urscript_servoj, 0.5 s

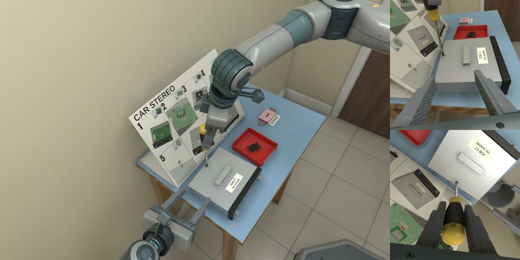R joints 93 13 -92 88 -98 80 -130, 679 35 205, 22 10 -97, -42 91 0, 33. L joints 34 37 -28 86 102 -74 114, 641 168 99, 9 -88 -47, -99 -10 0, 70. Torso joints 712. Base. Camera 406 423 815, 40 -50 -77, -82 -56 -7
servoj([1.6175, 0.2337, -1.6082, 1.5303, -1.7146, 1.3882, -2.2621]) # right
rq_move(190) # right
servoj([0.5979, 0.6448, -0.4865, 1.5008, 1.7768, -1.2941, 1.9862]) # left
rq_move(115) # left
set_torso([0.712])
set_base([0.000, 0.000, 0.0000])

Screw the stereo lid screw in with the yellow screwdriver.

servoj([1.5932, 0.0688, -1.5943, 1.3533, -1.7731, 1.6451, -1.2192]) # right
rq_move(255) # right
servoj([0.5945, 0.6405, -0.4882, 1.4901, 1.7753, -1.2928, 1.9748]) # left
set_torso([0.717])
